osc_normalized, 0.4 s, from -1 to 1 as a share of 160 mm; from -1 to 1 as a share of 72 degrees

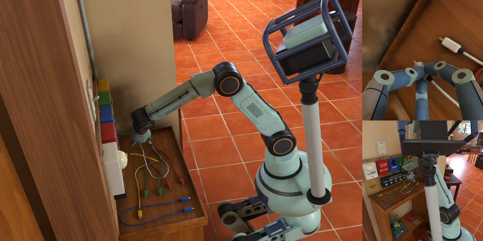R 554 -200 47, 9 -61 -79, -14 78 -61, 5, tips 0 -6 144, 11 4 146, -12 5 146. Base. Camera 589 1074 966, -15 -82 -55, -98 21 -5

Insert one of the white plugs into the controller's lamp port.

[-0.028, 0.223, 0.347, -0.068, -0.053, 0.230, 0.97, 0.000, 0.013, -0.013, -0.027, -0.008, -0.026, 0.032, -0.013, -0.026, 0.000, 0.000, 0.000]
